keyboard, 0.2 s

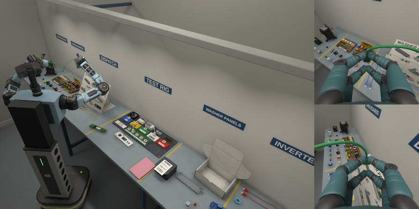R -684 788 1757, -30 52 80, 89 -15 43, 0, tips 19 -8 131, 19 8 132, -19 5 131, -19 -4 131. L -978 816 1766, 18 58 79, 97 0 -22, 1, tips 19 9 131, 19 -8 130, -19 -5 132, -19 5 132. Base. Camera 1219, 3 57 82, 100 -5 0

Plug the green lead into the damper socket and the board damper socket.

R> d5 f5 w2 k2 e2 j2 L> a2 r7 w2 q2 x1
